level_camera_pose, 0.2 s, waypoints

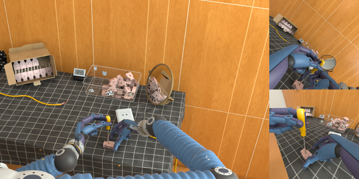R -45 1309 1239, -62 77 -17, -26 1 96, 37, tips 15 4 144, 15 78 142, 6 35 80, -9 31 70. L -77 1188 1231, 88 1 48, 48 3 -88, 13, tips 17 -27 145, 24 -55 142, 7 -54 142, -9 -29 61. Camera 1936, 2 64 77, 100 -3 0
R489827560438577483474501596037t500500500i500500500m500500500r500500500 L481797558588501548548503412013t500500500i500500500m500500500r500500500

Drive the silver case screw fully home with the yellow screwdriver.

R489827560438577483474501596036m500500501r500500499 L481798558588501548548503412000t501470497i497515494m498513493
